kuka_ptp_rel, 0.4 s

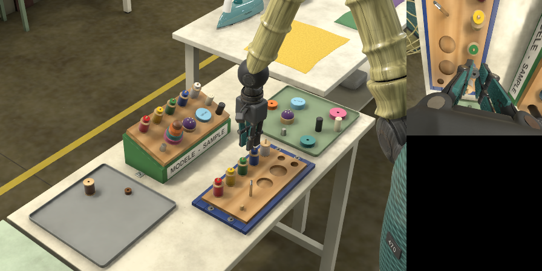R joints 167 26 -48 135 -20 -18 -65, 345 -582 117, 0 1 -100, 51 -86 -1, 16. Torso joints 658. Base. Camera 794 785 1204, -18 -78 -60, -98 22 0

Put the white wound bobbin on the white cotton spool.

PTP_REL {A1 2.99, A2 1.60, A3 -8.15, A4 0.24, A5 0.77, A6 0.78, A7 -8.16}
GRIP(0.0)
SET_torso({t1 -1.1})
